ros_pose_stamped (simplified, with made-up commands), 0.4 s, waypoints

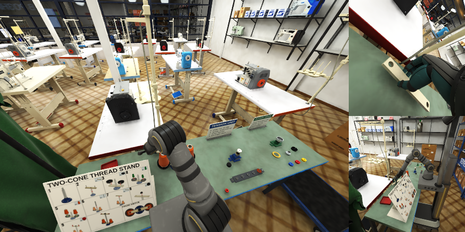R 517 81 48, -1 -7 -100, 94 -33 1, 20, tips 11 20 104, 18 52 105, 3 52 105. Base. Camera 20 129 775, 71 -27 -64, -36 -93 0
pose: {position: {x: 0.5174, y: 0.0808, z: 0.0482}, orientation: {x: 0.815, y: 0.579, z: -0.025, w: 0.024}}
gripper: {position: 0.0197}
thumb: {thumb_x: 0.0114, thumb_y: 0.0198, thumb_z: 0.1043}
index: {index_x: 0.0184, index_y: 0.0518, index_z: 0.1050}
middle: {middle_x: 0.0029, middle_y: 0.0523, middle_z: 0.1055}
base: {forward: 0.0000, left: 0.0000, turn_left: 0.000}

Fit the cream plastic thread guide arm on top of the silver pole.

pose: {position: {x: 0.4995, y: 0.0710, z: 0.2077}, orientation: {x: 0.784, y: 0.620, z: -0.029, w: 0.024}}
gripper: {position: 0.0044}
thumb: {thumb_x: 0.0152, thumb_y: 0.0536, thumb_z: 0.0896}
index: {index_x: 0.0168, index_y: 0.0306, index_z: 0.0954}
middle: {middle_x: 0.0043, middle_y: 0.0398, middle_z: 0.0997}
base: {forward: 0.0001, left: 0.0000, turn_left: 0.000}
